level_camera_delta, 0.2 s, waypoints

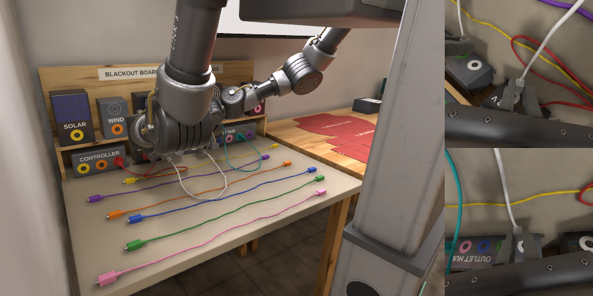R -66 394 951, -15 84 53, -84 18 -52, 14. L -186 394 874, 6 74 67, -73 49 -48, 14. Base. Camera 437, 1 38 93, 100 -2 0

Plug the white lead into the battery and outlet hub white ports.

R499502501500499500486 L502504504500502500486 B500500500
